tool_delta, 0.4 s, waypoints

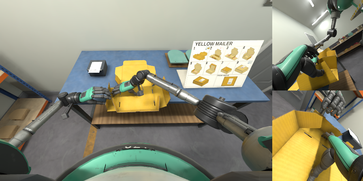R -68 568 353, -2 100 1, -100 -2 -2, 96, tips 15 -37 105, 21 130 107, 4 132 107, -12 131 105, -31 125 84. L -167 481 272, 84 53 7, -53 85 -4, 57, tips 15 -10 125, 21 -82 125, 4 -82 126, -12 -83 122, -28 -85 109. Base. Head -1 52. Camera 563, 0 82 58, 100 0 0

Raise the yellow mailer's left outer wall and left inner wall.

R502498513500501500500t500504504i501500500m499491506r500500500l500501499 L498531489491501500495t501495500i500500500m500500500r500500500l500500500 B500500500
